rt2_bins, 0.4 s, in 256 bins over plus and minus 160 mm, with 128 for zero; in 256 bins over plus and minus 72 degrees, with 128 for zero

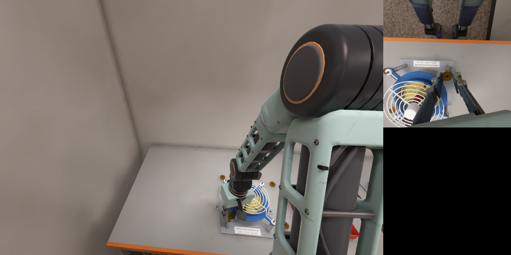R 330 22 919, 0 0 -100, -31 95 0, 27. Base. Camera 7 144 1574, 81 9 -58, 11 -99 0

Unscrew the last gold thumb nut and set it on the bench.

0 128 128 128 129 128 220 219 128 128 128
